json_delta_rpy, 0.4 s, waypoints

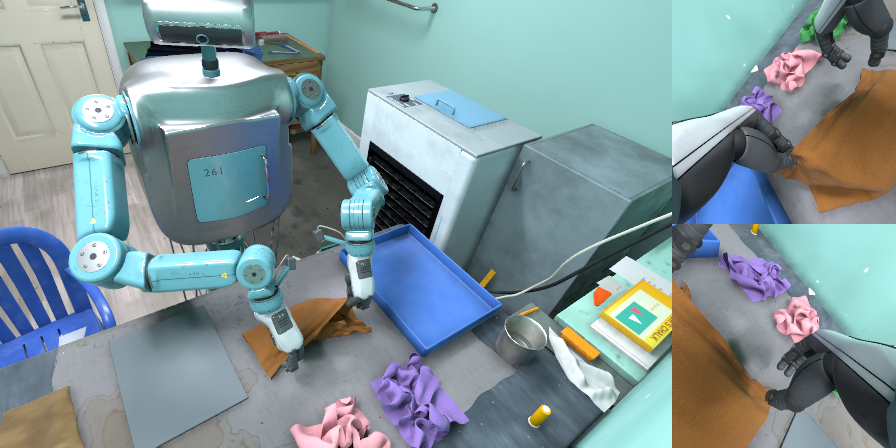R 534 -49 74, -18 -2 -98, 97 13 -18, 34, tips 15 22 124, 21 71 125, 4 71 125. L 507 144 99, -21 4 -98, -96 17 21, 0, tips 14 -40 125, 22 -50 126, 4 -49 125. Base. Camera 945 -253 814, -62 46 -64, 53 84 9

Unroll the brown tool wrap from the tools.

{"right": {"position": {"x": -1.6, "y": 10.7, "z": -4.7}, "rotation": {"roll": 2.1, "pitch": 0.8, "yaw": 1.5}, "grip": 0.29, "thumb": {"thumb_x": 0.0, "thumb_y": 5.1, "thumb_z": -1.0}, "index": {"index_x": 0.0, "index_y": -3.0, "index_z": -1.0}, "middle": {"middle_x": 0.0, "middle_y": -2.0, "middle_z": 0.0}}, "left": {"position": {"x": 0.0, "y": -0.1, "z": -0.1}, "thumb": {"thumb_x": 4.1, "thumb_y": -28.6, "thumb_z": -13.2}, "index": {"index_x": -3.2, "index_y": 19.6, "index_z": -9.6}, "middle": {"middle_x": 1.5, "middle_y": 9.2, "middle_z": -4.9}}, "base": {"forward": -0.2, "left": 0.0, "turn_left": 0.0}}
